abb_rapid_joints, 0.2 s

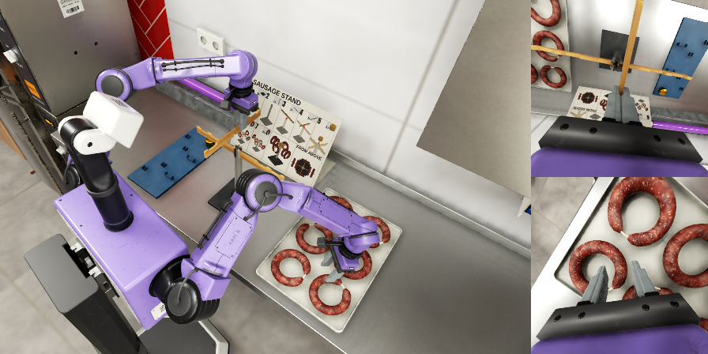R joints 127 -11 -39 92 67 -86 12, 464 -378 71, -25 18 -95, 57 82 0, 43. L joints 146 9 47 69 8 -113 83, 517 74 347, -1 0 -100, -13 99 0, 5. Torso joints 825. Base. Camera -76 -586 1104, 49 45 -75, 70 -71 4
T_ROB_R: MoveAbsJ [126.9,-11.2,-39.3,92.4,67.0,-86.1,12.3], vmax, fine, tool0;
T_ROB_R: g_MoveTo 43.1;
T_ROB_L: MoveAbsJ [146.0,8.9,47.4,68.5,7.6,-113.1,83.0], vmax, fine, tool0;
T_ROB_L: g_MoveTo 5.0;
Set_torso [824.7];
Set_base [0.0,0.0,0.0];

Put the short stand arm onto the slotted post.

T_ROB_R: MoveAbsJ [127.0,-11.4,-39.2,92.5,67.0,-86.1,12.3], vmax, fine, tool0;
T_ROB_L: MoveAbsJ [144.6,8.7,47.0,72.6,3.3,-105.5,81.0], vmax, fine, tool0;
T_ROB_L: g_MoveTo 0.0;
Set_base [0.2,0.0,0.0];
